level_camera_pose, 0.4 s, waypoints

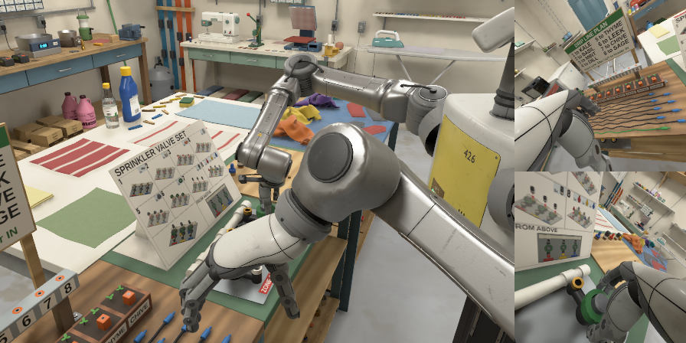R 31 665 1043, 1 100 0, -4 0 100, 64, tips 12 11 134, 26 91 136, 7 91 136, -11 44 71. L -14 388 382, 0 100 0, 100 0 4, 104, tips 9 10 133, 25 -112 135, 7 -113 135, -11 -113 131. Base. Camera 1567, 0 46 89, 100 -1 0
R508666511501600500496500600064t500500500i500500500m500500500r500500500 L497597345500600500600500504104t500500500i500500500m500500500r500500500 B500500500

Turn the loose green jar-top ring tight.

R508666511500600500424500565064
